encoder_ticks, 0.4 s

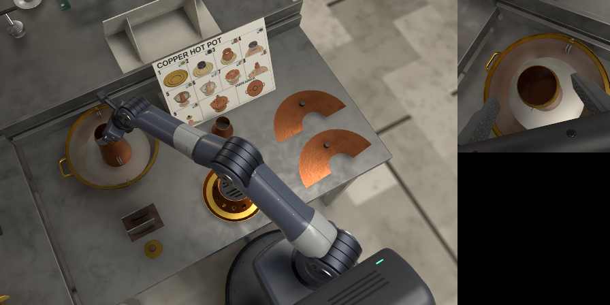R joints -28 63 41 15 43 155, 706 393 994, 40 41 -82, 71 -70 0, 97. Torso joints 541. Base. Camera 56 339 2195, 32 -19 -93, -45 -89 3
1725,2767,2511,2215,2537,3813,97,541,0,0,2048

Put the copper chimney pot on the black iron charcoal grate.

1721,2785,2477,2201,2545,3840,97,541,0,0,2048
